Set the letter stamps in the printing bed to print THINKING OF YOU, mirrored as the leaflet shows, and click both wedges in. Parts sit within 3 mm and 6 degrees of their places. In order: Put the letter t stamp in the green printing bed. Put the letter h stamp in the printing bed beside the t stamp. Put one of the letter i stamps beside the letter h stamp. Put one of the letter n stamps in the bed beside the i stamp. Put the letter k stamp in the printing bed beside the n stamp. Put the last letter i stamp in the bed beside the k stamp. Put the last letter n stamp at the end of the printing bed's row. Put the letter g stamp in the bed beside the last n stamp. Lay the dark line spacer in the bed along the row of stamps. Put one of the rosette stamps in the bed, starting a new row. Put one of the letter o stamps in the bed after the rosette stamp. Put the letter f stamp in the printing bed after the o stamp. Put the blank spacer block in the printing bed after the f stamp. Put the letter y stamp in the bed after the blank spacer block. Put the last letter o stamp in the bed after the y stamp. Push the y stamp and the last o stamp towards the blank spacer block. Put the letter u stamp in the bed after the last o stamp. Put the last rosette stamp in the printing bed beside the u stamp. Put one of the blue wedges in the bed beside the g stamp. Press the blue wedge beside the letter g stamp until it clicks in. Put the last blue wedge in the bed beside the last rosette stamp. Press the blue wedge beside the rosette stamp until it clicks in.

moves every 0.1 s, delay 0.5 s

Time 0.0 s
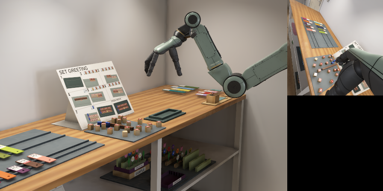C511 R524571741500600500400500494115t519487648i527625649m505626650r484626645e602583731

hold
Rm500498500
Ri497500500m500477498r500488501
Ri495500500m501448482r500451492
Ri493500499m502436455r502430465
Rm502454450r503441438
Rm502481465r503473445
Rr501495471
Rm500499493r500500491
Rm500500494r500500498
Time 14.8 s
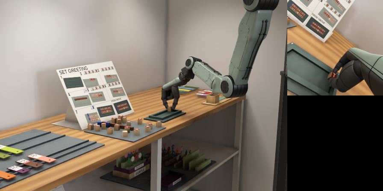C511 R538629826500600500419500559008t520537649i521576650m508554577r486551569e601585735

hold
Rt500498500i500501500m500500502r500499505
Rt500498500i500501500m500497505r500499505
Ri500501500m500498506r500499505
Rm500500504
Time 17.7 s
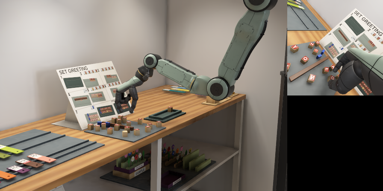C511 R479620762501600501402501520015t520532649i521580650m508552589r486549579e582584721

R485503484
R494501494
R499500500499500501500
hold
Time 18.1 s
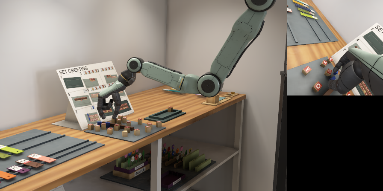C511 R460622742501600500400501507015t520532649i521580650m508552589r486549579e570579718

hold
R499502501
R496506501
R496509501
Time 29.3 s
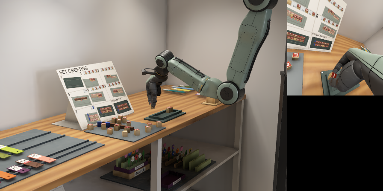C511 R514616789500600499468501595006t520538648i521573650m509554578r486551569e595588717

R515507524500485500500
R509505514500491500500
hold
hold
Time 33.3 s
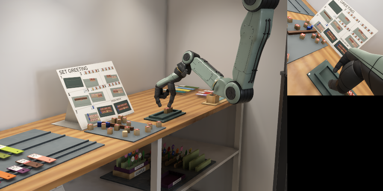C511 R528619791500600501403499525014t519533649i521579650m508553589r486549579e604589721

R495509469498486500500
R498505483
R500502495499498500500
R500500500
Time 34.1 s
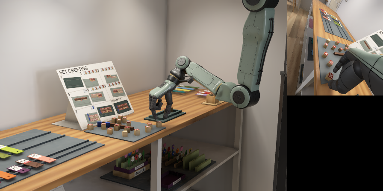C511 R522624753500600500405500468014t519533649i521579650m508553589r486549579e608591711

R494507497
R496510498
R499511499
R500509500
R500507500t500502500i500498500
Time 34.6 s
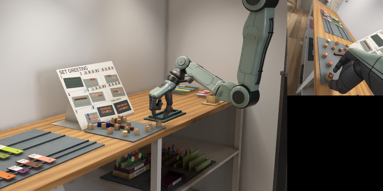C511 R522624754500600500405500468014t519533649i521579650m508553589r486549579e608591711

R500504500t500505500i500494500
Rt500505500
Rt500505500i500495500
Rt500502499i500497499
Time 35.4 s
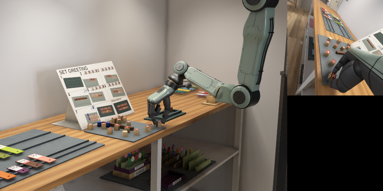C511 R520630753500600500405500468008t519536649i521575650m508552589r486549579e608591710

R500481500m500500496r500500497
R500478502m500500496r500500497
R501483511500505500500m500500496r500501497
R503489523500511500500
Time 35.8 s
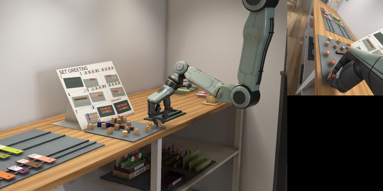C511 R520629753500600500405500468006t520538648i521573650m508553587r486549577e608591710

R506491537500517500500m500500497r500501498
R507491548500522500500
R507493553500524500500r500501498
R508496555500526500500
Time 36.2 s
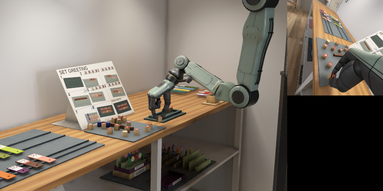C511 R520622753500600500405500468006t520538649i521573650m508553582r486549573e607590712

R508500556501527500500
R508503556501526499500
R508507555501525499500
R507510551502524500500
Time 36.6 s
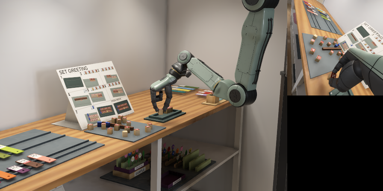C511 R522617768500600500400500492006t520538649i521573650m508553579r486550570e605590715

R506510540502520500500
R504508528502514500500
R502504515502507500500
hold
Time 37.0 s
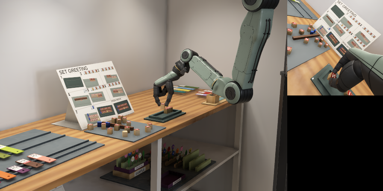C511 R527617793500600499405500531006t520538649i521573650m508553578r486551569e603589722

hold
hold
R500502500
R499505501500501499500
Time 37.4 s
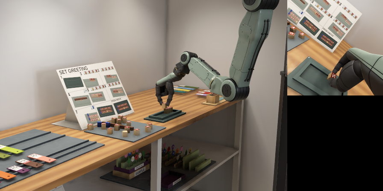C511 R530621811500600499419500558006t520538649i521573650m508553578r486551569e601587728

R499510501
R500513500
R500514500
R500512500
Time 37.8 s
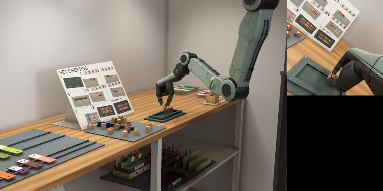C511 R530621812500600500420500559006t520538649i521573650m508553578r486551569e601587728

R500507501
R500503503t500504499i500496499
R500501503t500501500i500499500
R500501501t500499500i500501500
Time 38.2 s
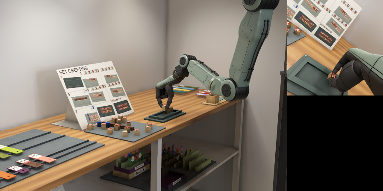C511 R530625813501600500420501560006t520538649i521573650m508553578r486551569e601587727

hold
Rt500499500i500501500
Rt500499500i500501500
Rt500497500i499503500
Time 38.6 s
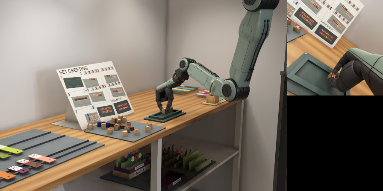C511 R530628813501600500420500560006t520538649i521573650m508553578r486551569e601587727

hold
Rt500499500i499503500m500500502r500499503
Ri500502500m500501505r500499506
Rm500500505r500499507
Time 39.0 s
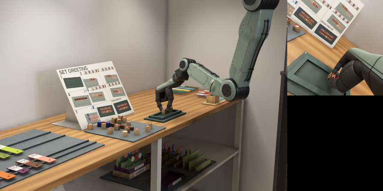C511 R530629814501600500420500560009t519536649i521574650m508553578r486551569e601587727

Rm500500503r500499506
R500497500m500500503r500499504
R500492500r500499503
R500488500m500500503
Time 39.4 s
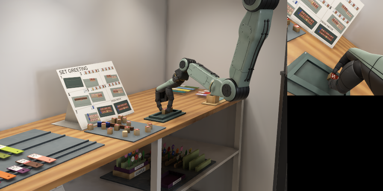C511 R530629814501600500420500560012t519534649i520577650m508553579r486550571e601587727

R500487498500499500500t500499500i499501500m500500503
R497489489500496500500
R495493478500492500500i500501500m499500502
R492493465500487500500m499500502
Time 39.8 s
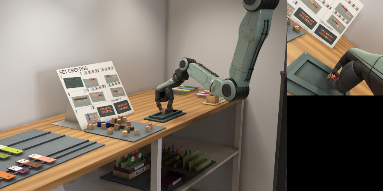C511 R530628814500600500420500560013t519534649i521578650m508553584r487549578e601587727

R489492454500483500500
R487492448499481500500m500500501
R486494446499481500500
R487496446499480500500
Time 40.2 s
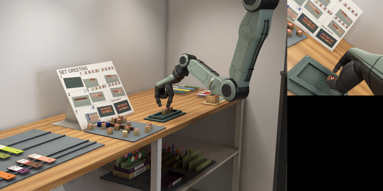C511 R529623810500600501418500557014t519533649i520579650m508553588r487548579e601587727

R487498446499480500500
R487500445498480500500
R487502445498480500500
R486504445499480500500
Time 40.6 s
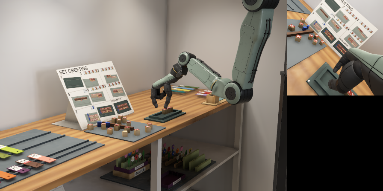C511 R523619790500600501406500534014t519533649i521580650m508553589r487548579e603589720

R486505446499480501500
R488508447499480500500
R488509451498482500500
R490507460498486500500
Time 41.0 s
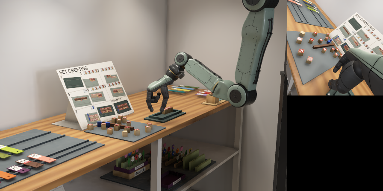C511 R517619766500600501400500504014t519533649i521580650m508553589r487548579e605590714

R493505472499490501500
R496504485499494501500
hold
hold
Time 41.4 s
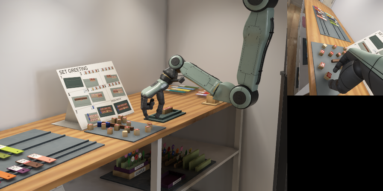C511 R511622742501600501403501474014t519533649i521580650m508553589r487548579e606591709

hold
R497503499
R495506498
R496509498
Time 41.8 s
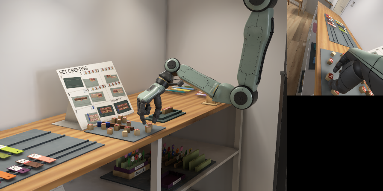C511 R508624732500600500408500462014t519533649i521580650m508553589r487548579e606591708

R499511499
R500509500
R500507500t500502500i500497500
R500504500t500505500i500494500
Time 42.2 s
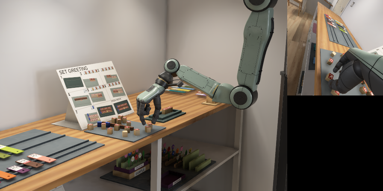C511 R507625732500600500408500462014t519533649i521580650m508553589r487548579e606591708

Ri500494500
Rt500505500i500495500
Rt500502499i500496499
Rt500506498i501493498m500500497r500500497
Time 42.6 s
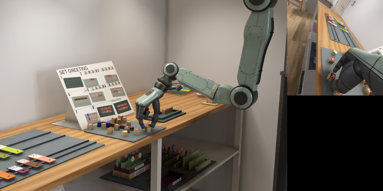C511 R506629732500600500408500462014t519533649i521580650m508553589r487548579e606591708

R500499500t501506498m500500496r500500496
R500494500i501494498
R500488500t501506499m500500496r500500497
R500481500m500500496r500500497
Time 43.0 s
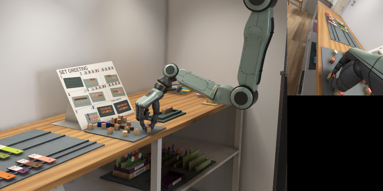C511 R506630732500600500408500462007t519538649i521574651m508553589r487548579e606591708

R501478502m500500496r500500497
R503483512500504500500m500500496r500501497
R505490525500510499500
R509492539500515499500m500500497r500501498
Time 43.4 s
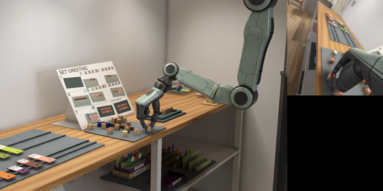C511 R506628732500600500408500462006t519538648i521573650m508553586r487548576e606591708

R512492550500519500500
R514493557500522500500r500501498
R515495560500523500500
R514497560501523500500
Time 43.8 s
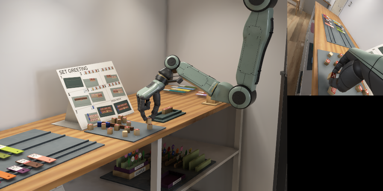C511 R508620735500600500406500466006t519538649i521573650m508553580r487549572e605590709

R514500560501524499500
R515503560501524499500
R514505560501523500500
R514507558501522500500
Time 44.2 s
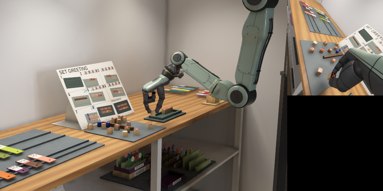C511 R514617758500600499400499496006t519538649i521573650m508553578r486550570e605590712

R513509555502521499500
R510509544502517499500
R507506531502512500500
R504503515501507500500
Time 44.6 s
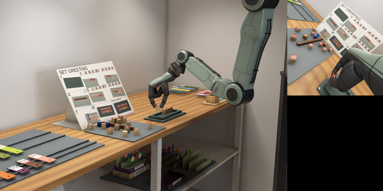C511 R521617784500600499405500531006t519538649i521573650m508553578r486550569e603589717

R501501504
hold
hold
R499502501501500500500
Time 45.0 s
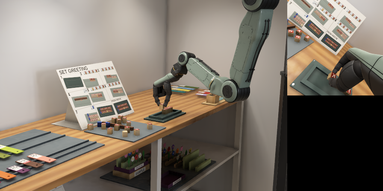C511 R526621806500600499417500556006t519538649i521573650m508553578r486550569e601588725

R499505502
R500510501501501499500
R500513500
R500513500
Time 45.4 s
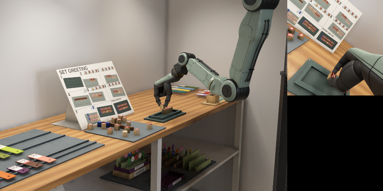C511 R527621808500600499420500560006t519538649i521573650m508553578r486550569e600587726

R500511500
R500507502
R500503503t501505499i501496499
R500502502t500502500i500499500
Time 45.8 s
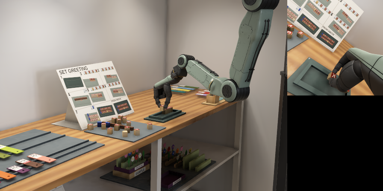C511 R527624809501600500420500560006t519538649i521573650m508553578r486550569e601588725

Rt500499500i500501500
hold
Rt500499500i500501500
Ri500501500
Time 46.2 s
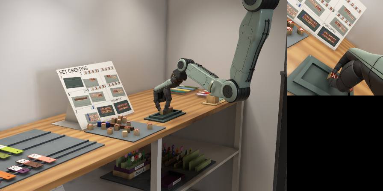C511 R527628809501600501420500560006t519538649i521573650m508553578r486550569e601588725

Rt500498500i499503500
R500500500
Rm500500502r500499502
Ri500502500m500501504r500499506
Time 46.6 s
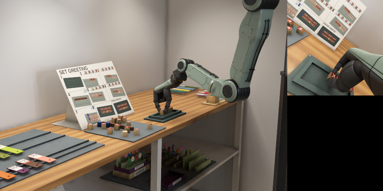C511 R527629810501600501420500560008t519536649i521574650m508553578r486550569e601588725

Rm500500505r500499507
R500499500m500500505r500499507
R500496500m500501504
R500493500m500500503r500500503
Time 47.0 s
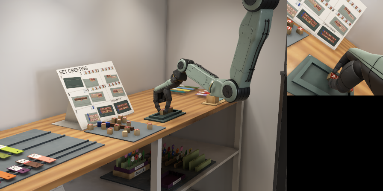C511 R527629810501600501420500560011t519534649i521576650m508553578r486550569e601588725

R500489500m500500503
R499487498t500498500i499501500r500500501
R494489489500502500500m500500502
R489493477499505500500t500499500m500500502
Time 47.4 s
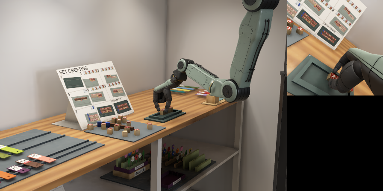C511 R527629810501600501420500560012t519534649i521578650m508553584r487549577e601588725

R482493463499508500500
R477492452500511500500m500499501
R475493447500512500500
R475494447500512500500
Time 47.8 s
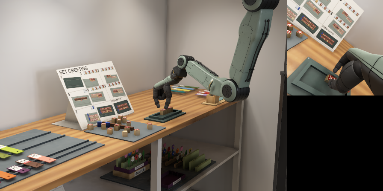C511 R526624809500600501421500561014t519533649i520579650m508553587r487549579e600588726

R475496448500512500500
R475498447499512500500
R474500447499511500500
R474501447499511500500
